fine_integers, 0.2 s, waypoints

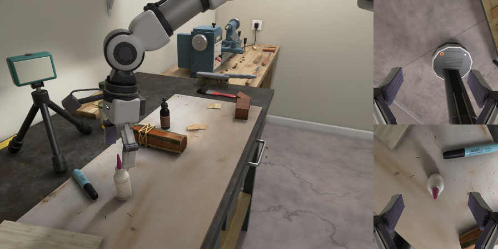R 746 -428 113, 17 0 -98, 0 -100 0, 96. L 564 247 333, 0 0 -100, 0 -100 0, 96. Camera 881 55 440, -47 -75 -47, -84 54 -1
74634,-42841,11349,-31278,3,-2750,9567,56378,24708,33258,-31398,-5,39,9599

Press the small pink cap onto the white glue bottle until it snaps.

74649,-42791,15168,-31278,6,-2725,9566,56363,24735,33251,-31400,-13,52,9600
